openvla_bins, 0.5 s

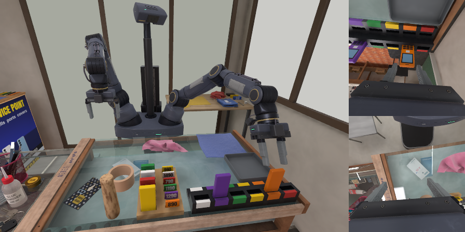R -325 -2 752, -2 92 40, 100 -1 8, 110. L 323 146 517, 6 98 -20, 99 -4 13, 51. Base. Camera 1405, 2 -92 -40

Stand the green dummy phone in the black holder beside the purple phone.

128 128 128 128 128 128 255 103 124 131 128 128 128 133 128 128 128
